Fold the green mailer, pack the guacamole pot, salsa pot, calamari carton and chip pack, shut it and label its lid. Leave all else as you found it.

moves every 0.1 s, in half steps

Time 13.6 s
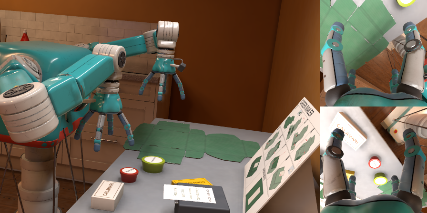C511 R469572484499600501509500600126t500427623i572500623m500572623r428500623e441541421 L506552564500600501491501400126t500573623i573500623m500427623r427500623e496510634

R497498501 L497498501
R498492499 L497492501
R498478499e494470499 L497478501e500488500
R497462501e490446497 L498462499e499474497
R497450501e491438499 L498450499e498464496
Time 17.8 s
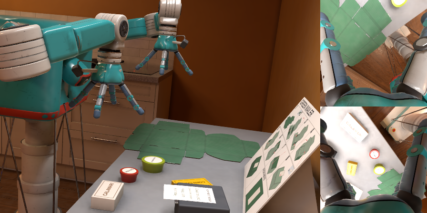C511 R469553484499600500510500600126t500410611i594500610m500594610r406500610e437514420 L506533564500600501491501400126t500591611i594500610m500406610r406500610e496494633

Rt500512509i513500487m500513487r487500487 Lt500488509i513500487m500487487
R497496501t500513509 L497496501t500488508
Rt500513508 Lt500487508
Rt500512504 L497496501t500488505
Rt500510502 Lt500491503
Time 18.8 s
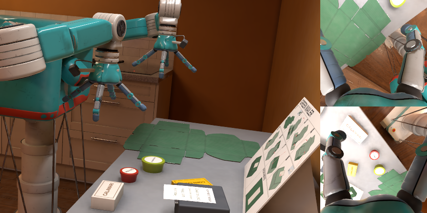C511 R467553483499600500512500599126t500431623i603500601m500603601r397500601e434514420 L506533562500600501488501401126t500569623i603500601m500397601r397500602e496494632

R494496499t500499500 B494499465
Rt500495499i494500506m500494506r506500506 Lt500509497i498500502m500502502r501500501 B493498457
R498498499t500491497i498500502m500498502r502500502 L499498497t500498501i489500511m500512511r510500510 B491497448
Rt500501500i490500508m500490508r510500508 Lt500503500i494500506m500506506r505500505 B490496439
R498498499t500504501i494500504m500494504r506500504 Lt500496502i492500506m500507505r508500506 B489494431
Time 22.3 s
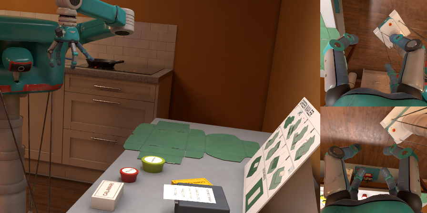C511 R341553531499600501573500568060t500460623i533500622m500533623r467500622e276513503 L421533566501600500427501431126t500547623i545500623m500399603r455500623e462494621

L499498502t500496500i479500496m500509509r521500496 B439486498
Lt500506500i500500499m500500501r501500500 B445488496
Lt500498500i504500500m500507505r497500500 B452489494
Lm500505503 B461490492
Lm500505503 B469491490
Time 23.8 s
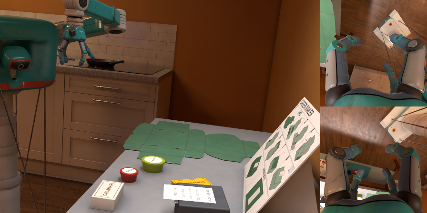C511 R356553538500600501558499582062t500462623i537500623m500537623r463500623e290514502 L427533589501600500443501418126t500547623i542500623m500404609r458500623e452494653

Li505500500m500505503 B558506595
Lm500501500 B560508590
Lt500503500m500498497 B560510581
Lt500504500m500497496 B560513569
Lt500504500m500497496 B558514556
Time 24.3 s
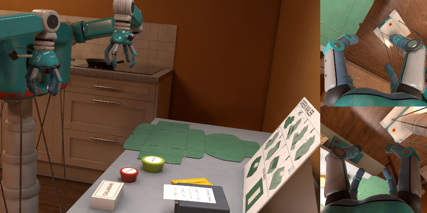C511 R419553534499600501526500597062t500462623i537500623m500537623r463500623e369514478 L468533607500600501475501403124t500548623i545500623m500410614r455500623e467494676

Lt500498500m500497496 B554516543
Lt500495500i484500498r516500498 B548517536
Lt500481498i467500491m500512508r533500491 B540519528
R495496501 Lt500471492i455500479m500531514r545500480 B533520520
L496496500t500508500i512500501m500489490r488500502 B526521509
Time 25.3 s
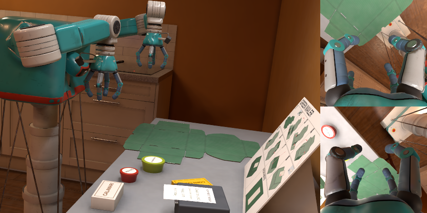C511 R459553538499600500508500600062t500462623i537500623m500537623r463500623e428513474 L494533619501600501493501400107t500545623i544500623m500424621r456500623e483494689

Lm500510503
Lm500511501
Lm500513500
Lt500500501m500511500
Lm500512500
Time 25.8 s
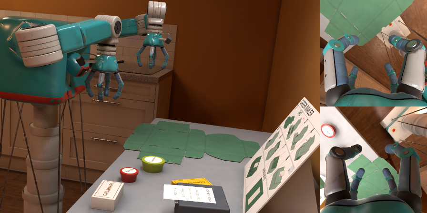C511 R459553539499600500507500600062t500462623i537500623m500537623r463500623e428514475 L495533620500600501493501400091t500545623i544500623m500441623r456500623e483494689

Lm500512500
Lm500512500 B500500500
Lt500494499i491500499r509500499 B496500507
Lt500481496i475500495m500523498r525500494 B489500521
Lt500501500i502500501m500503500r499500500 B480500540
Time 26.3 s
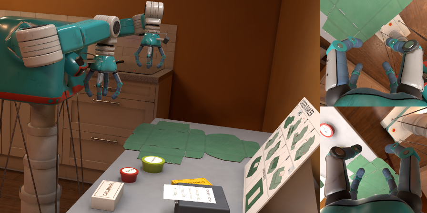C511 R458553541499600500505500600062t500462623i537500623m500537623r463500623e428513475 L491533622500600501496501400060t500534622i531500621m500460623r469500621e479494690

R496496502 Lr492500501 B472499560
L495496504i515500502 B468500571
B468501574
B472502573
B480504561
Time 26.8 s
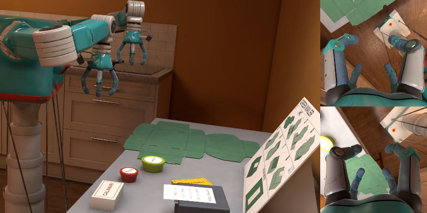C511 R453553553499600500487500599062t500462623i537500623m500537623r463500623e436514482 L471533639500600501514501401075t500545623i545500623m500456623r456500623e448494703

B490505543
B503506528
L504500500 B518507516
R503500499 L505500499 B533506505
B545504493
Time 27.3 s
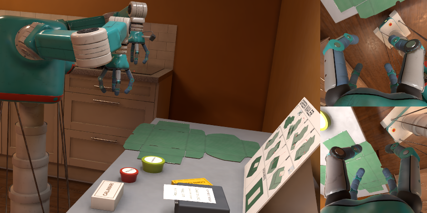C511 R468553564499600500476500597062t500462623i537500623m500537623r463500623e457514493 L477533652500600500525500403076t500545623i545500623m500455623r456500623e442494713

B551503494
B551503496
B545503496
B534503492
B519504486
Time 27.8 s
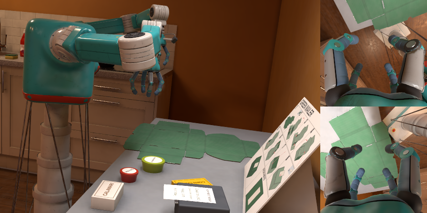C511 R492554572498600500473500596062t500462623i537500623m500537623r463500623e484513501 L498533660500600501528501404076t500545623i545500623m500455623r456500623e461494721

B507504478
B502503474
B499502464
B497502451
B497500443
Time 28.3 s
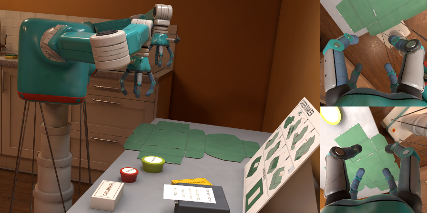C511 R483553561499600500487500599062t500462623i537500623m500537623r463500623e468514493 L501533647500600501513501401076t500545623i545500623m500455623r456500623e474494714

R497496498 L497496498 B496498441
B496496439
R498498499 B496494443
B497493450
B498491464
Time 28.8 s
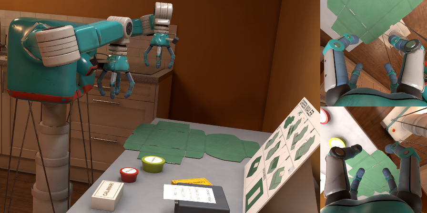C511 R466553547499600500507500600062t500462623i537500623m500537623r463500623e438513484 L501533628500600501494501400076t500545623i545500623m500455623r456500623e489494699

R502498501 B499489480
hold
R499496502 L498498503
hold
hold
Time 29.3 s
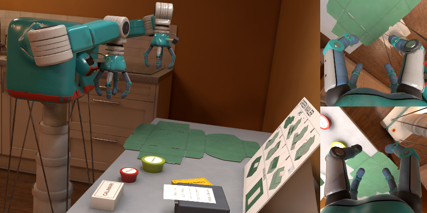C511 R465553546499600500509500600062t500462623i537500623m500537623r463500623e433513483 L502533626500600501491501400076t500545623i545500623m500455623r456500623e492494696

hold
B500500500
L494498499499500502500
L490500494495502504500
L484500488493502508500e499496502
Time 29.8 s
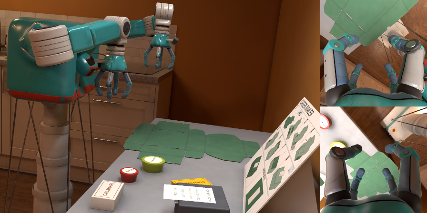C511 R465553546499600500509500600062t500462623i537500623m500537623r463500623e433513483 L501534625498600498490498401076t500545623i545500623m500455623r456500623e492494696

L477500484490502513500e498492503
L471502478486502515500e499496506
L464502474483502520500e500500504
L458500468479500523500e499496506
L453496462476498528500e498494508
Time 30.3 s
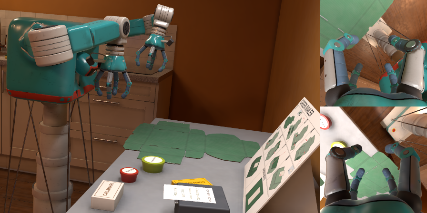C511 R465553546499600500509500600062t500462623i537500623m500537623r463500623e433513483 L491534617480596483491481402076t500545623i545500623m500455623r456500623e491493697

L449490460474496531500e498494508
L448482458471492534500e498496511
L451474454469488537500e498496511
L455468450466482541500e498496511
L464462448467476543500e497494512
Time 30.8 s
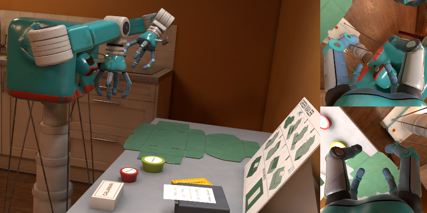C511 R465553546499600500509500600062t500462623i537500623m500537623r463500623e433513483 L477528604453575453514454412076t500545623i545500623m500455623r456500623e491491699

L476454446467470543500e497494512
L493450445469462544500e497496512
L513448447471456545500e496494514
L533450452473448545500e496494514
L553452457477442547500e496494514
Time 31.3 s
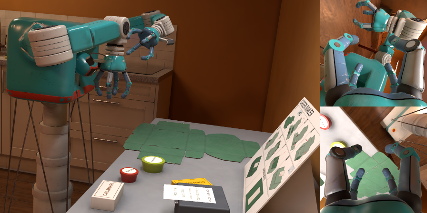C511 R465553546499600500509500600062t500462623i537500623m500537623r463500623e433513483 L481514588457536417566450444076t500545623i545500623m500455623r456500623e490489703

L570458465481438547500e496494514
L587466475487434546500e497494510
L598476488491432546500e496496514
L600492504496430546500e497498512
L601510518502430548500e497498512
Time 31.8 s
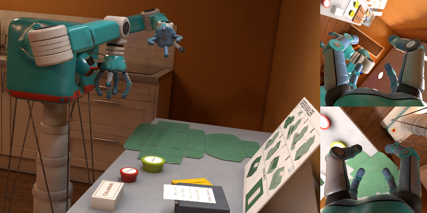C511 R465553546499600500509500600062t500462623i537500623m500537623r463500623e433513483 L508508584506518402599486503076t500545623i545500623m500455623r456500623e489487706

L597528532507432546500e497496510
L586548547515434546500e497498510
L572562559521436547500e497496510
L554570570525442548500e497496510
L534576576528446547500e497496510
